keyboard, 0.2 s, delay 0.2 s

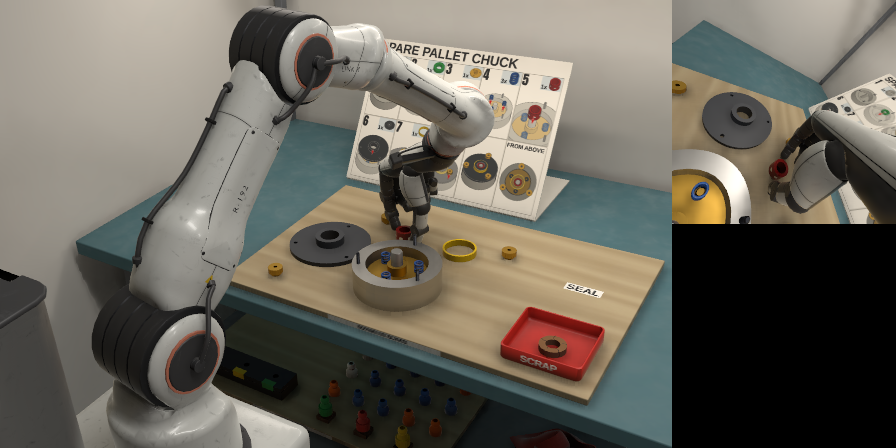R 83 740 1298, 0 100 -1, -47 0 88, 26, tips 21 33 177, 21 100 178, 9 62 105, -14 57 94, -30 55 84. Base. Camera 776, -3 49 87, 100 6 0

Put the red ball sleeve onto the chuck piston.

> x6 thumb 0 -1 0 index 0 1 0
